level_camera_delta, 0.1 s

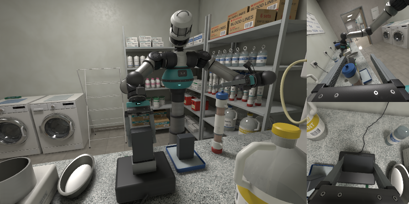R -45 251 420, 12 84 -53, -98 1 -20, 70. L 312 110 663, -99 12 -4, -1 28 96, 80. Camera 435, -1 26 96, 100 3 0

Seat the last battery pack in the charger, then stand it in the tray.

R501510500500500500490 L500500500
